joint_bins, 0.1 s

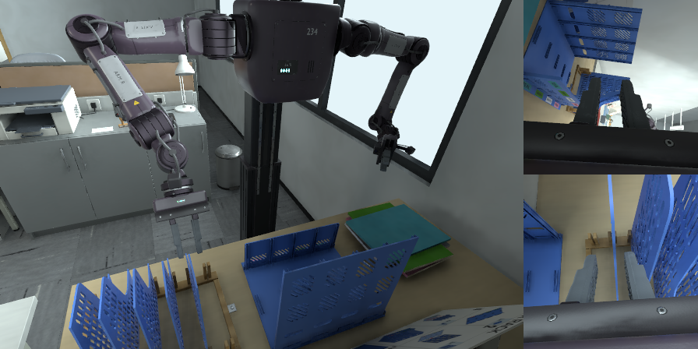R joints 91 98 -128 120 -15 -24 -89, 443 -399 272, 64 0 -77, 0 -100 0, 28. L joints -10 85 -80 101 64 40 -29, 280 310 267, 69 -71 -14, 10 -10 99, 20. Torso joints 932. Base. Camera 879 -429 728, -78 34 -53, 38 92 4

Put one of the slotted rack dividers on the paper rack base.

125 117 125 120 135 129 132 66 128 128 128 128 128 128 128 47 128 128 128 128
